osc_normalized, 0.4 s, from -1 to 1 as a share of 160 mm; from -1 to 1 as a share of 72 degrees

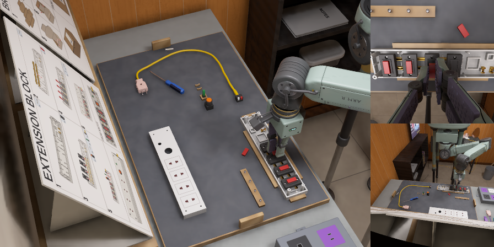R 543 147 76, 0 0 -100, 6 -100 0, 9. Base. Camera 972 861 1124, -17 -63 -76, -96 28 -2

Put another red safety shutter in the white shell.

[0.002, 0.005, -0.069, -0.050, -0.039, -0.003, 0.89, 0.000, 0.000, 0.000]
